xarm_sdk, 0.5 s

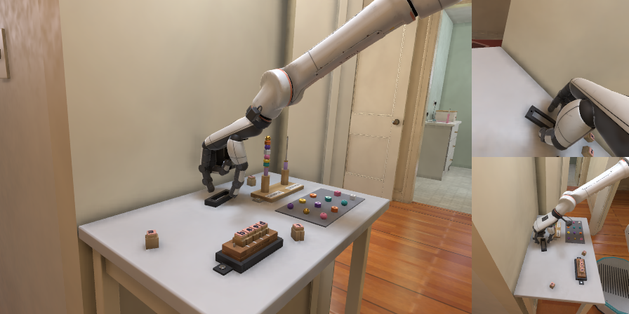R 729 267 34, 2 0 -100, 91 42 1, 26, tips 21 34 177, 22 100 178, 9 62 105, -14 57 93, -31 56 85. Camera 106 703 277, 78 -60 -21, -60 -80 3
arm.set_servo_cartesian([728.6, 266.7, 33.7, 179.2, 0.3, 114.7])
arm.set_gripper_position(163)
arm.move_thumb(21.4, 33.5, 176.9)
arm.move_index(21.9, 100.2, 178.3)
arm.move_middle(8.9, 61.7, 105.4)
arm.move_ring(-13.6, 56.7, 93.5)
arm.move_little(-30.5, 55.7, 84.5)

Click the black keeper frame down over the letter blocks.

arm.set_servo_cartesian([728.7, 265.4, 20.0, 178.8, 0.6, 114.7])
arm.set_gripper_position(146)
arm.move_thumb(21.2, 36.5, 176.8)
arm.move_index(20.9, 97.2, 178.3)
arm.move_middle(8.7, 61.8, 104.8)
arm.move_ring(-13.7, 56.4, 93.1)
arm.move_little(-29.5, 54.9, 83.8)
